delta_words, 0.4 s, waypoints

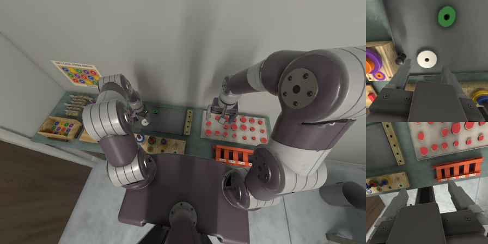R 168 552 316, 0 100 0, 99 0 -16, 94. L -271 806 464, 0 100 -1, 92 -1 -39, 70. Base. Camera 871, 0 88 48, 100 0 0

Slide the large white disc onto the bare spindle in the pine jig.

R right 0 L down 49 tipaway 0 B500500500
